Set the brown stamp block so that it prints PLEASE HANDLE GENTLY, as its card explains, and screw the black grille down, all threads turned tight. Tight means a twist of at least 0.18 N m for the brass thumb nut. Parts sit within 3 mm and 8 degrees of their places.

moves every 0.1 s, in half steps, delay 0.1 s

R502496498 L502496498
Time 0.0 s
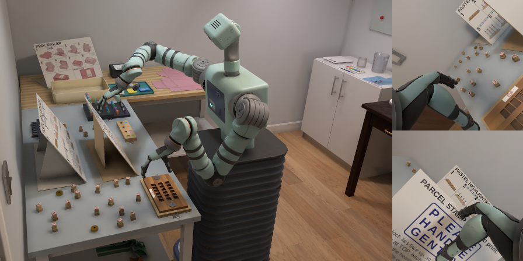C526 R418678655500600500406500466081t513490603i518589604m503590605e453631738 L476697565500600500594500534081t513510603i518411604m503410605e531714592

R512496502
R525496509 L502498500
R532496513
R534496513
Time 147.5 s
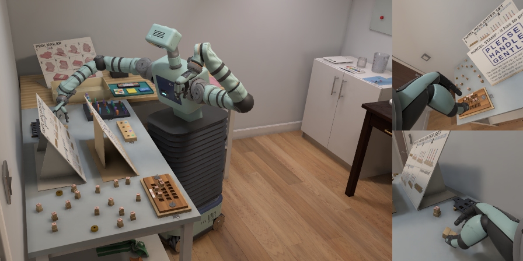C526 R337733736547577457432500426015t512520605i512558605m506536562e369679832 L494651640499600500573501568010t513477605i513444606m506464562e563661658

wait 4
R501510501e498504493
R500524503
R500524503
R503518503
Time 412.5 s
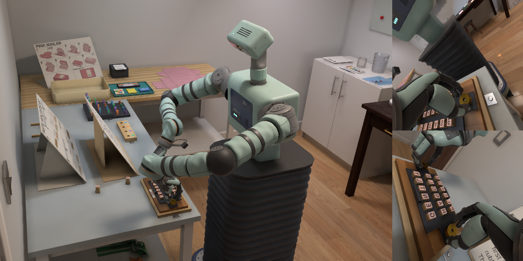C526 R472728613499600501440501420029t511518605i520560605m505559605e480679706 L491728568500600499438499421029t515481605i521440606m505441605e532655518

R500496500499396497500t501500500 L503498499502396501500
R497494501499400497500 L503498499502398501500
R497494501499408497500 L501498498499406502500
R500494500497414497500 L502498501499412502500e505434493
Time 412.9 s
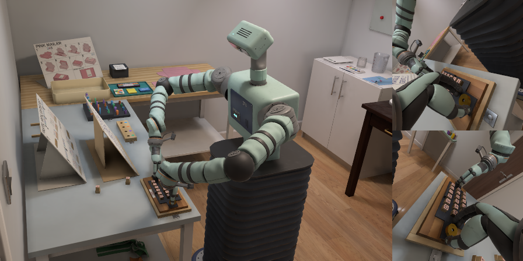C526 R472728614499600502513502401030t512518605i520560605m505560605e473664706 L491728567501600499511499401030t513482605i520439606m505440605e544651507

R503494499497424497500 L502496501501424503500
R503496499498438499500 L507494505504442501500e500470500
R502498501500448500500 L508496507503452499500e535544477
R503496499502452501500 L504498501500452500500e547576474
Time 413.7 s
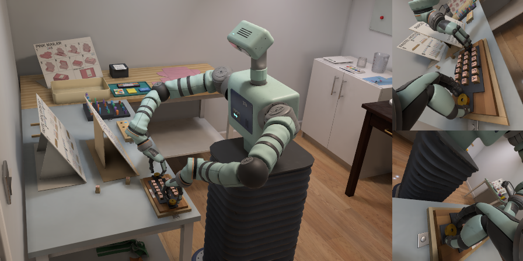C526 R472728613499600500592501460030t512518605i520560605m505560605e470666687 L492728568501600500591499458030t513482605i520439606m505440605e553656503

R502496501502398501500 L501498503499396502500
R500496500501398503500 L501498503497396501500e456566551
R500498500504412501500 L501496503497410501500
R502498501504450501500 L502496505496450500500
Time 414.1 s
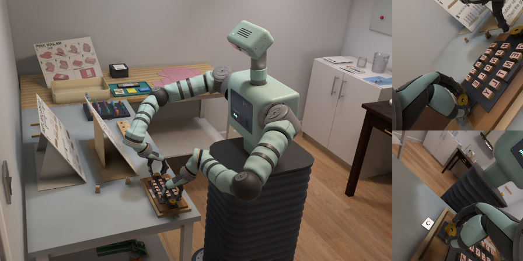C526 R472728613500600499593500536030t512518605i520560605m505560605e470664669 L491728567500600502594499534030t513482605i520439606m505440605e549671510

R504496501501484503500
hold
hold
hold
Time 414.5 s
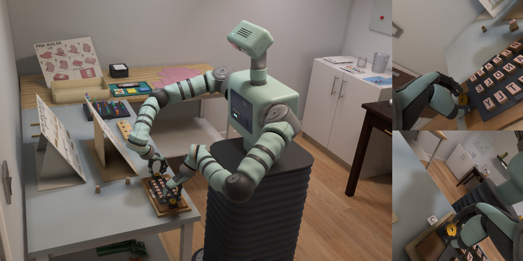C526 R472728613500600500583500556030t512518605i520560605m505560605e470664665 L491728568500600500584500554030t513482605i520439606m505440605e545675514

R501504503t500503500i500499500m500499500 L502504501500500500500t500498500i500502500m500501500
R501510503t500507500i500495500m500495500 L502510501t500494500i500506500m500505500
R502508501 L502506501i500506500
Rt500506500i500495500m500495500 L502500501t499495500i500506500m500505500
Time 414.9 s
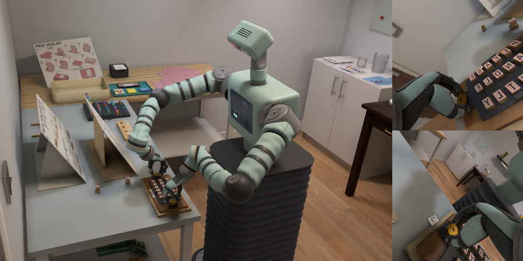C526 R472729613500600500583500556026t512521605i520559605m505559605e470664665 L491729567500600500584500554026t513480605i520442606m505441605e545676514

Rt500500499i500499500 Lt499500500i500507500m500501500
R502498501500506500500t501507498i499497499m500497499 L502498501500508500500t500496499i500503499m500502499
R502498501500544500500t501514496i499495499m500495498 L502500501500544500500t501489497i499505498m500505498
R501498503500582500500t502518495i499492498m500493497 L502500501500580500500t501483495i498507497m500508497e534448453
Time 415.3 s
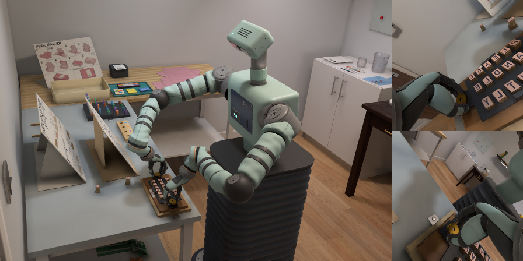C526 R472730613500600500584500554020t512523605i520556605m505556606e470665665 L491730567500600500586500552021t513478605i521446606m505444606e546676514

R501498503498598499500 L502498501500598500500t501483494i498508497
R502498501498602499500m500493497 L502496501500604500500t500484495
R502498501500602500500i498492498 L502498501503604499500
R501498503500598500500e505502584 L503498499503600499500e488416487
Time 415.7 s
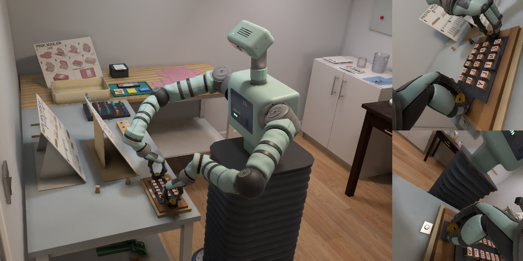C526 R472730613500600501599500488018t512524605i521555605m505555605e470667679 L491730568501600499599499486018t514477604i520446605m505445605e553663505

R501498503498574499500 L501496498504574501500
R502498501498548499500 L500496500502548501500
R503496499497536501500 L500496500502538501500
R502496501497534501500 L502496501503536499500
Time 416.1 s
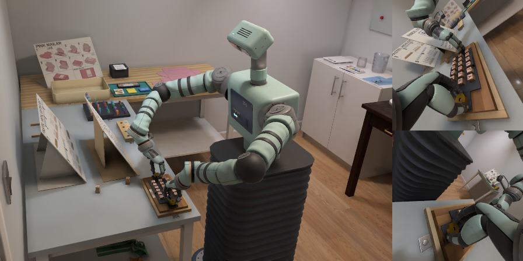C526 R472730613500600501577501436018t512524605i520555605m505555605e471667693 L492730568500600500576500435018t514477604i520447605m505445605e549649503

R502498501498534499500 L500496500500534500500
R502498501500538500500 L498498499497536501500
R502498501500556500500 L497498501497554501500
R502498501500574500500 L499496502500574500500
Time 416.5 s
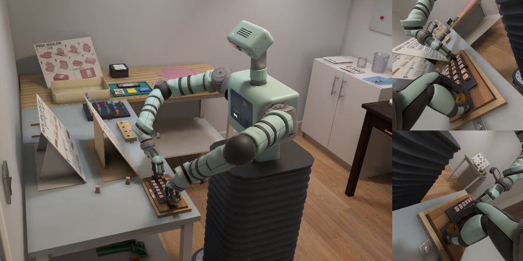C526 R472730613500600500557500418018t512524605i520555605m505555605e472667699 L491730567500600500555500417018t514477604i520446605m505445605e541638508

R502498501502586501500 L500496500503588499500
R502500501500594500500 L500496500503598499500
R504498501497598501500 L499496502501602498500t497484495i499507498
R503498499499602502500 L499496504500602500500
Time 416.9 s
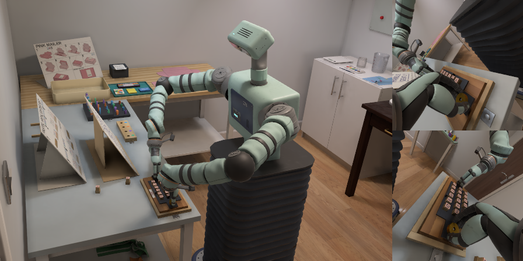C526 R472730614500600501497501400018t512524605i520555605m505555605e474665706 L491730567500600500495500400018t515477604i520446605m505445605e541653509

R501498498499604502500 L500496504500604500500e436508563
R501498498499604502500 L500496504500604500500
R500498500499604502500 L500496504500604500500
R500498500501604503500 L500496504497602501500
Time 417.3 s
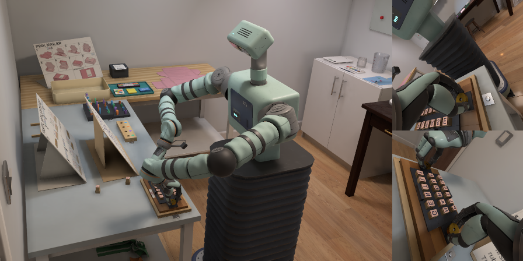C526 R472730613502600500428501431018t511524605i520554605m505555605e480680704 L491730567500600501426500433018t515477604i520446605m505446605e529656521

R501496498503576503500 L500496504497576501500e465494549
R501496498503534503500 L500496504498536499500
Rt505518494 Lt496485495i499508498
hold
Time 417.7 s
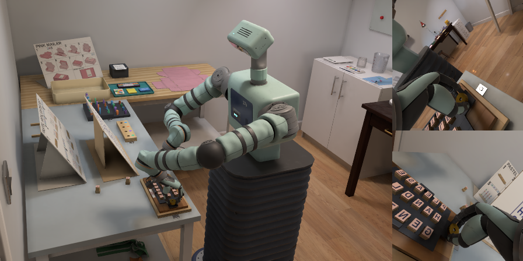C526 R472730613501600499402501478018t510524605i520554605m505555605e485693693 L491730567500600500402500480018t515476604i520446605m505445605e522656530

Rt505517495i499494498m500494498 Lm500506498
R500496500t502508498i499497499m500497499 L501494503t498493498i499504499m500503499
R500494500t499500500i500501500m500501500 L501492503t501500500i499500500m500501500
R500490500t500499500 L501490503t501501500i500499500m500499500
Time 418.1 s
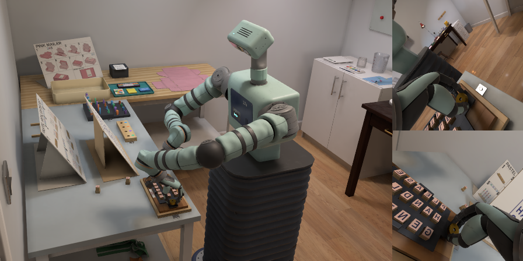C526 R472730613500600500402500479019t511523605i520554605m505555605e486693693 L491730567500600500402500480019t514477604i520446606m506445605e522655530

R502486501t500499500i500502500m500502500 L501486503t500501500i500498500m500499500
R502488501502472501500t500499500i500502500m500502500 L502486501500472500500t500502500i500498500m500498500
R502494501502430501500t500498500i500504500m500504500 L502492501500430500500t500503500i500497500m500497500
R502496501500404500500t501496500i500504500 L504496501500406500500t499503500i500496500m500497500
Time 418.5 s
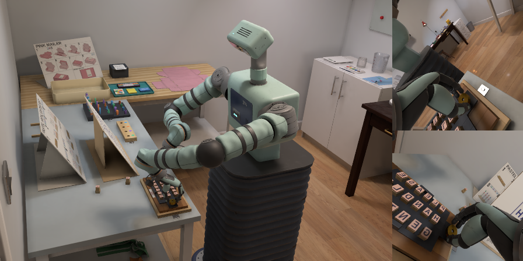C526 R472728613500600500404500471023t510521605i520556605m505557605e484691694 L491728567500600500404500472023t515479604i520443606m506443606e523654529

R502496501500396500500t502497500 L504498500500400500500t498502500e547500441
R502498501501396498500 L503498499502398501500m500499500
R501498503501396498500 L503498499502396501500m500499500
R501496503499396497500 L503496499502396501500e558484448
